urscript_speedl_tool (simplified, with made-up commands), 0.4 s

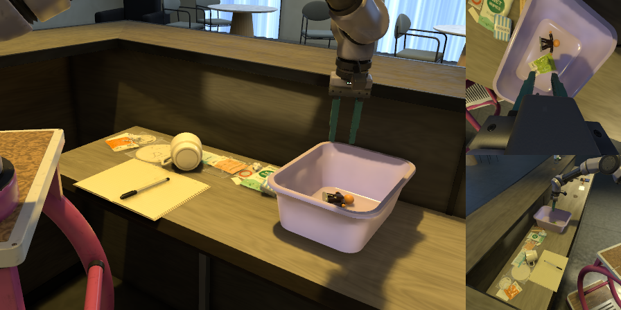R 249 335 896, 1 100 9, 98 0 -18, 30. Camera 539, 1 40 92, 100 -4 0

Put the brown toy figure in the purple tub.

halt
